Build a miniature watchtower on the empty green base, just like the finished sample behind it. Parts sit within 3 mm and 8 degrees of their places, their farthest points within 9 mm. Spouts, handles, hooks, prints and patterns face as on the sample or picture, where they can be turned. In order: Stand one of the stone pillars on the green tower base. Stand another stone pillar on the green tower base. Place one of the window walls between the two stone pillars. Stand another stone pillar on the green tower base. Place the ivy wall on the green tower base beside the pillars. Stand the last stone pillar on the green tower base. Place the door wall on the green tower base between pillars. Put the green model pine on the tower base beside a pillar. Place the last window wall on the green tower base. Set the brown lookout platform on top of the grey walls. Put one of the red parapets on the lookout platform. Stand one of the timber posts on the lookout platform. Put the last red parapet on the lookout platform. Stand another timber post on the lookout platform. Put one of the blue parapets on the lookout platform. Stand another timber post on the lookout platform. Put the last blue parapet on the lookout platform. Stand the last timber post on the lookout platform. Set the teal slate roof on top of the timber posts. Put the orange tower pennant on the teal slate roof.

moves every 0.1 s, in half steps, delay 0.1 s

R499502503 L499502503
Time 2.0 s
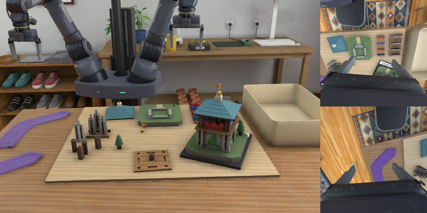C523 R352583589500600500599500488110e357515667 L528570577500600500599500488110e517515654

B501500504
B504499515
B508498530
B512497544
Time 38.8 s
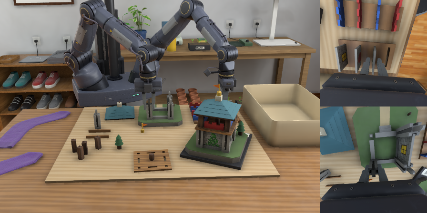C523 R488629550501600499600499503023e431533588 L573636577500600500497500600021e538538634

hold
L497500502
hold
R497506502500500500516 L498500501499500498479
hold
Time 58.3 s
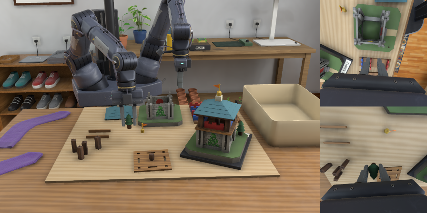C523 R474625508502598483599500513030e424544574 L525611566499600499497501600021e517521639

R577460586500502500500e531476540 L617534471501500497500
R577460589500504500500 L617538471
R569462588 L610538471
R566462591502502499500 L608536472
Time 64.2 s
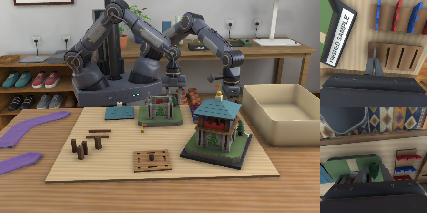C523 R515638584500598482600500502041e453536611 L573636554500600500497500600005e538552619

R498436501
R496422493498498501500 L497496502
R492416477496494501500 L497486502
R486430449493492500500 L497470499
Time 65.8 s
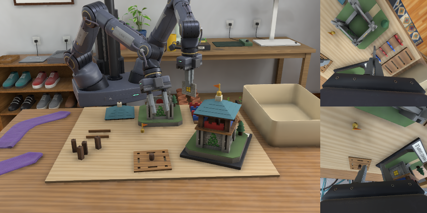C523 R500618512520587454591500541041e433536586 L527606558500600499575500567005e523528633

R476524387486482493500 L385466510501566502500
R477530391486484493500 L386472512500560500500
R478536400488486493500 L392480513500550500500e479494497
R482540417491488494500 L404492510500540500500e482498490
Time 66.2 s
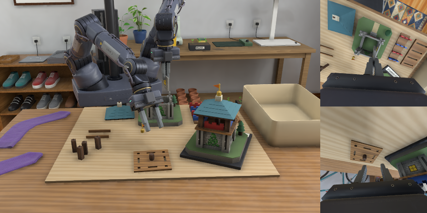C523 R495624488531580449585501552041e427548572 L503599560500600500597500525005e517523635

R487544439494492494500 L423510507500530500500e483502485
R494540461495494496500 L448520508500520500500
R498530482 L476524506500512500500
R499520496498498497500 L492520503
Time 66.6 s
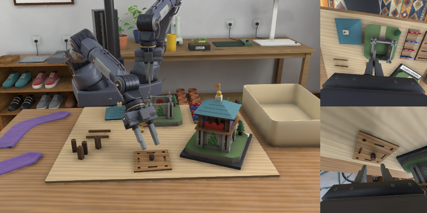C523 R493633475536577448582500557041e424562563 L488601561501600500600499505005e514523633

R501514502 L498514501
R499506503 L501508502500500500500
R499504503 L499506503
R499504503 L499504503
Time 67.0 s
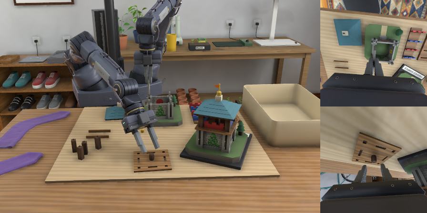C523 R493635475537577448581500558041e423564562 L488603561500600500600500503005e514524632

hold
hold
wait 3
R501500504 L501502502
hold
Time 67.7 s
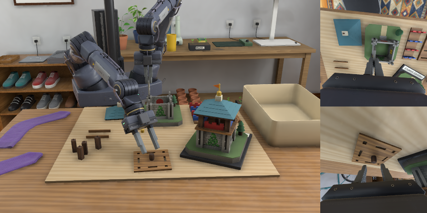C523 R493636475537577448581500558041e424564562 L488604561500600500600500503005e514524632

hold
L499502503
hold
R499502503 L499504503
R501512504 L499518503
R501524504498500501500 L498532504
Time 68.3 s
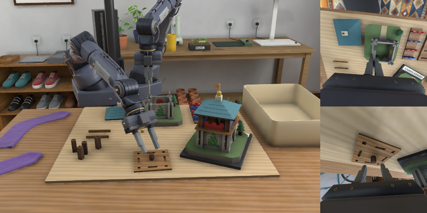C523 R493636475537577448582500558041e424564562 L488604561500600500600500503005e514524632

R501528502 L497542502
R501526502 L498542501
R498518501 L501532502
R497510502 L499524503
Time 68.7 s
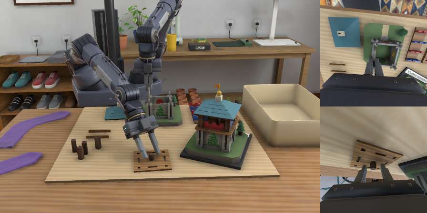C523 R493641475537577447581500558041e425566562 L488613561500600500600500503005e514526630

L498532504
R499502503 L499544503
L501552502
L501550502
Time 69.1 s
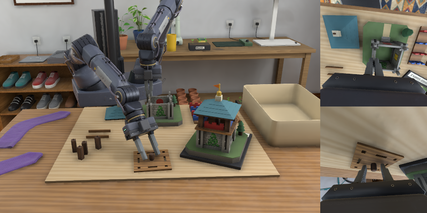C523 R493642475537577447581500558041e425567562 L488620562500600500600500503005e514527627

L498536501
L499524503
L499514503
L499510503
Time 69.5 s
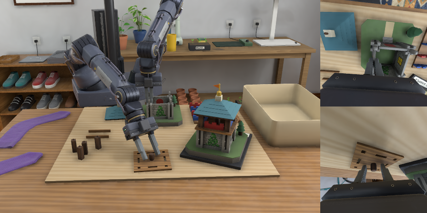C523 R493642475537577447581500558041e425567562 L488627561500600500600500503005e514530624

L499506503501502502500
hold
L499506503500500500500
hold
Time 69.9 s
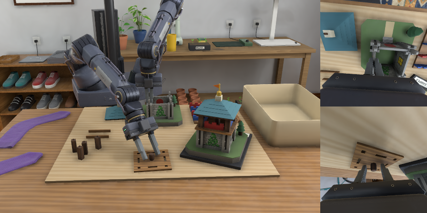C523 R493642475537577447581500558041e425567562 L488628561500600500600500502005e514530624

hold
R499500503500500500460 L499506503500500500511
hold
hold
hold
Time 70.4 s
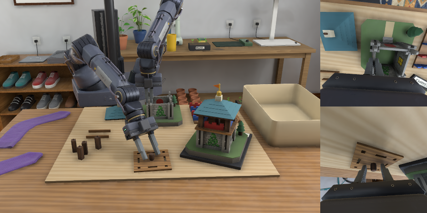C523 R493642476537577447581500558041e425567562 L488628561500600500600500502013e514530624

hold
hold
hold
hold
L498498501
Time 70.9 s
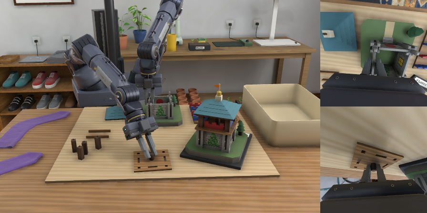C523 R493642476537577447581500558017e425567562 L488628561500600500600500502016e514530623

R498492501 L498482501
R499480503 L502464503500496500500
R499460503 L515442505500480500500
R501444504 L533428507500462500500
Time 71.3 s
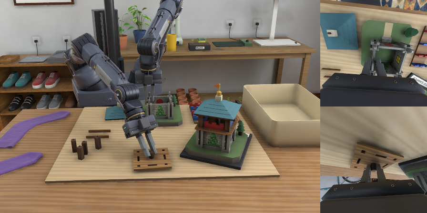C523 R493640475537577447582500558017e425566562 L488624561500600500600500504016e514529625

R501432521 L561436510498442501500
R503430546500502500500 L585456514500428500500
R506434575 L597474513500420500500
R508442597500502500500 L596486512500418500500
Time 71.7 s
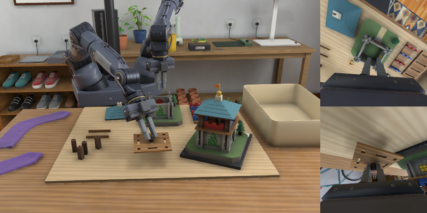C523 R494625482537576447582500557017e423555566 L503610563500600500587500549016e516524634

R507454610 L594496513500420500500
R508462614501502502500 L592502514500422500500
R509466616501504502500e506428579 L598506515500420500500
R510470615500504500500e504438579 L595512514499426498500
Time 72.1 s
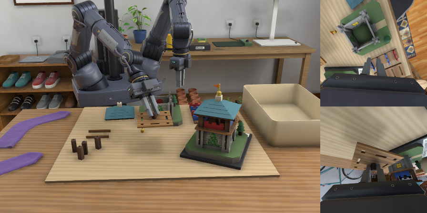C523 R496615506536577447583500556017e424535582 L524609566499600500543500590016e519523639

R509470616e504444583 L583518510499440498500
R508468619500502500500e502450587 L566526510500456500500
R508470619500504500500 L540526507500472500500
R508474614 L519524504501486497500
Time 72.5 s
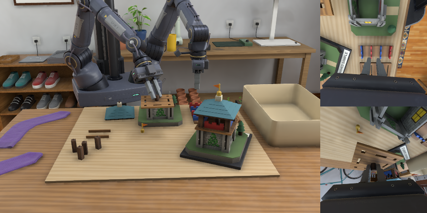C523 R498608531535576446584500554017e425522601 L541613568499600500503500600016e522524638

R508480612501502502500 L507518503501492497500
R507488605501502502500 L498512501
R506504589500502500500
R503520567
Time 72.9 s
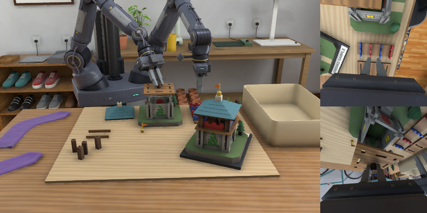C523 R500604554534577445585500553017e424516618 L543617568500600500497500600016e523526636

R501526535
R500524514
R499518506
R498510504
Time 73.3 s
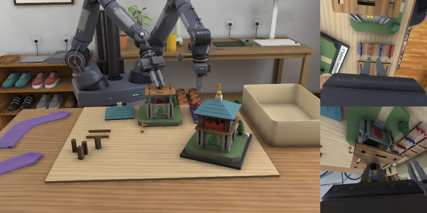C523 R500609561533577445585501552017e428516625 L543617568500600500498500600016e523526636

R497506502
hold
R498502501
R498502501
hold
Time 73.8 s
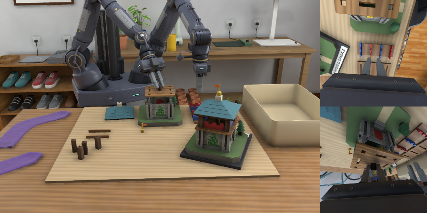C523 R500610561533577445585500553017e429516625 L543617568500600500498500600016e523526636

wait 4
R496502501
hold
hold
hold
R497516502
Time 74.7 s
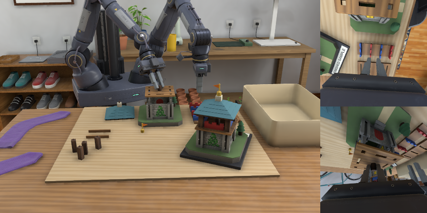C523 R500610561533577445585500553017e429517625 L543617568500600500498500600016e523526636

R495530503
R495528503
R497522502
R496522501 L496500501
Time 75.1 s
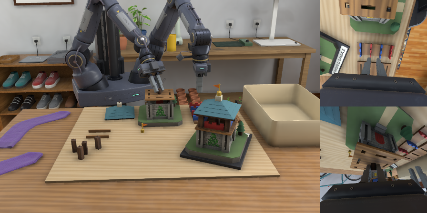C523 R500614561533577445585501553017e432518627 L543617568500600500498500600016e523526636

R498524501
R498524501
R498522501 L498502501
R497518502
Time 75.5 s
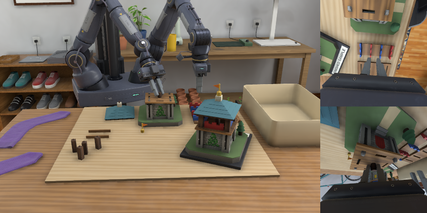C523 R500618561534576445585501553017e437520629 L542616568500600500498500600016e523526636

R497520499
hold
R497514502
R495510503
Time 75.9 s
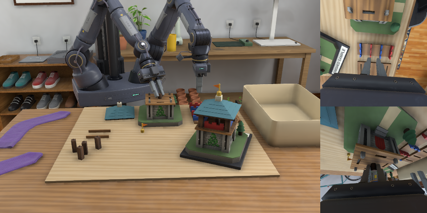C523 R500619560534576445585500553017e438521629 L542617568500600500498500600016e523526636

R495506503
hold
hold
R495506503501500502514
hold
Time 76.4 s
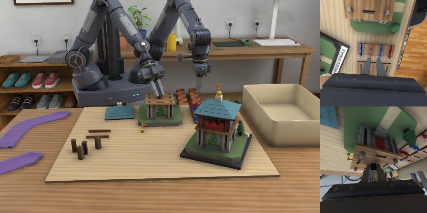C523 R500619560534576445585500553017e437520629 L542617568500600500498500600016e523526636

hold
hold
hold
hold
R498498501 L498502501
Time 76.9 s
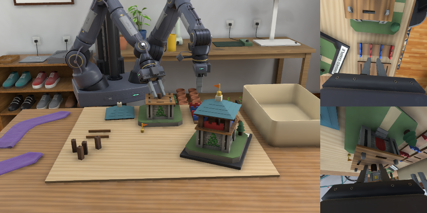C523 R500619561533577445585501553031e437520629 L542617568500600500498500600016e523526636

R498482501 L497512499e509504499
R496466501 L498526497
R485462488502502499500 L500548493
R471468474504506502500 L500564488
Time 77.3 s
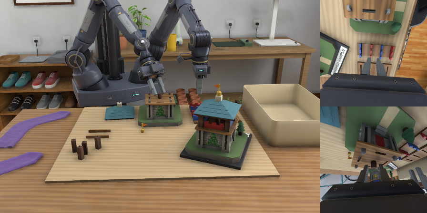C523 R499615561533577445585501553031e434518627 L543619568500600500498500600016e524527635

R449484447509508506500 L501566487
R433500429512510507500 L500556488
R421514418516514506500 L498538494
R417522416517516508500 L499524498
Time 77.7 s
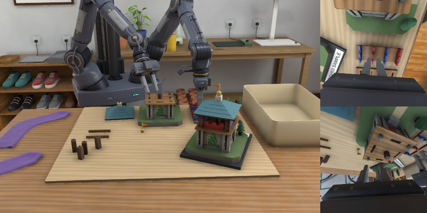C523 R490611550528581448588501548031e423516616 L543632565500600500498500600016e526532629

R418522417520516509500 L500514500
R418524417523518509500 L498510501
R418524417523520509500
R418526417523520509500 L498502501
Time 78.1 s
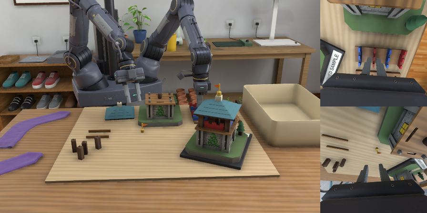C523 R473616532516589458593500536031e415520599 L543636564500600500498500600016e526534627

R418524417523518506500
R418524417523518506500 L498502501
R422522420522518505500
R422522420519518504500
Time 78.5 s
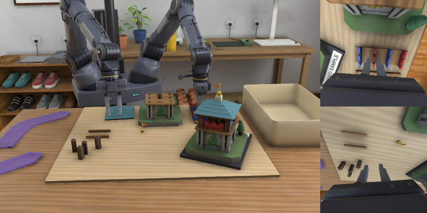C523 R455621513506596473597500523031e410528585 L543636564500600500498500600016e526534627

R423522421518516502500
R430520429516512502500
R443520442511508502500
R457522456506506501500
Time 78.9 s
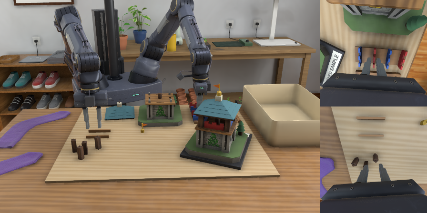C523 R439625496502599487599500511031e407541571 L543636564500600500498500600016e526534627

R474522474503504501500
R487518487503502501500
R495514496
R497510499500502500500
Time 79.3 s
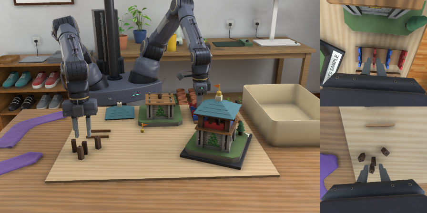C523 R432629489501600491600500508031e407549565 L543636564500600500498500600016e526534627

L499502503
R501504502
hold
hold
